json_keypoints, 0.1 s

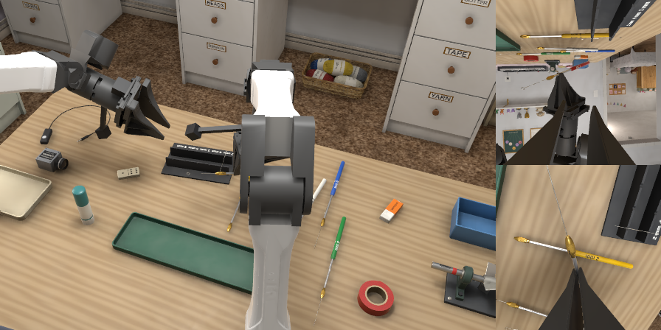R 433 -159 898, 11 10 -99, 88 44 15, 3. L 473 11 932, 1 -93 -37, 97 -8 22, 28. Camera -261 -332 1642, 68 15 -71, 23 -97 2
{"right": {"points": [419.0, -171.2, 1016.2, 422.4, -164.1, 895.9, 442.6, -154.0, 899.3]}, "left": {"points": [471.7, 122.6, 975.7, 495.8, 9.1, 937.0, 449.4, 12.8, 926.5]}}

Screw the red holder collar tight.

{"right": {"points": [412.5, -190.7, 1007.9, 420.5, -189.0, 887.7, 435.2, -175.7, 890.6]}, "left": {"points": [479.9, 109.9, 975.2, 506.8, 3.9, 920.4, 459.7, -0.3, 926.1]}}
